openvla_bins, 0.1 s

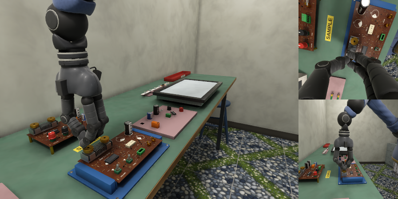R -160 92 435, 1 95 33, 92 11 -37, 0, tips 0 -6 175, 15 6 177, -15 7 178. Camera 311, -1 -95 -31

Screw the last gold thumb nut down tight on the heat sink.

127 129 127 128 94 117 0 128 128 128 128 128 128 128 128 128
